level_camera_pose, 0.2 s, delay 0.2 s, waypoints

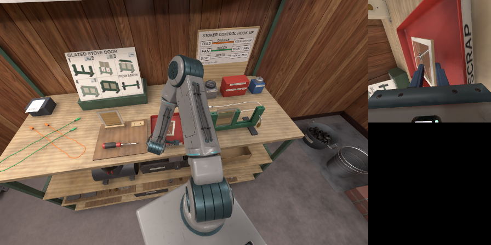R -122 733 529, 1 64 77, -1 77 -64, 24. Base. Head -28 50. Camera 777, 0 77 64, 100 0 0
R470683382501564577499577436024 B500500500 E500500

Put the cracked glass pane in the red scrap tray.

R469685379501565576499576435024
